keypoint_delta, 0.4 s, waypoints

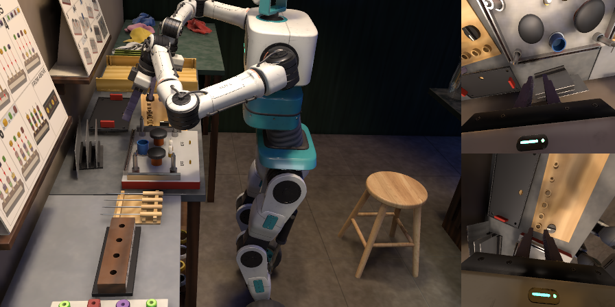R -229 673 1517, -22 97 -5, 93 23 29, 27. L -297 665 1341, -40 92 -3, 5 -1 -100, 26. Base. Camera 806, 3 51 86, 100 -7 0

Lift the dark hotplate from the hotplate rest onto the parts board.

R459520569477489496448490538 L463533582484492499482491499 B500500500
